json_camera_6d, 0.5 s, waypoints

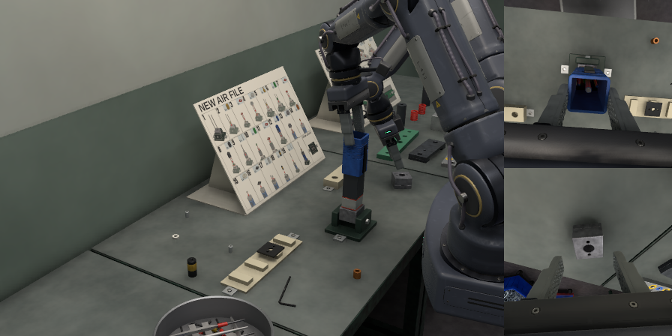R 383 -24 1615, 39 84 37, 0 -41 91, 61. L 228 -71 1347, 19 94 29, -55 34 -76, 45. Base. Camera 721, -2 -91 -41
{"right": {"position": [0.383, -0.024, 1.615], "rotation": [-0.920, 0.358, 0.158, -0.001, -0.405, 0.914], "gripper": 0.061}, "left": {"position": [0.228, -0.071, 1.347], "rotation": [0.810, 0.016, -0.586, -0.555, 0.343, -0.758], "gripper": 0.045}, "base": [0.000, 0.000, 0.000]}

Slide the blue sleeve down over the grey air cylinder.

{"right": {"position": [0.383, -0.024, 1.615], "rotation": [-0.920, 0.358, 0.158, -0.001, -0.405, 0.914], "gripper": 0.061}, "left": {"position": [0.228, -0.044, 1.359], "rotation": [0.810, 0.017, -0.586, -0.555, 0.344, -0.757], "gripper": 0.035}, "base": [0.000, 0.000, 0.000]}
